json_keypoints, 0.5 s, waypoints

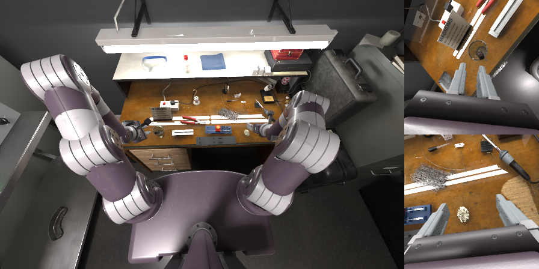R 468 -362 95, 66 -3 -75, -4 -100 0, 94. L 417 271 186, 58 -11 -81, -78 -37 -50, 24. Base. Camera 7 -4 869, 47 -2 -88, -5 -100 0
{"right": {"points": [388.9, -359.0, 185.3, 470.9, -305.4, 95.5, 466.0, -419.3, 95.4]}, "left": {"points": [348.3, 284.4, 283.4, 400.0, 263.1, 175.0, 434.6, 279.5, 197.3]}, "base": [0.0, 0.0, 0.000]}

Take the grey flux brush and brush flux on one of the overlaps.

{"right": {"points": [389.9, -359.2, 186.5, 472.0, -305.6, 96.8, 467.2, -419.5, 96.7]}, "left": {"points": [346.6, 263.6, 227.5, 398.0, 239.9, 119.4, 433.1, 254.8, 141.9]}, "base": [-0.1, 0.0, 0.000]}
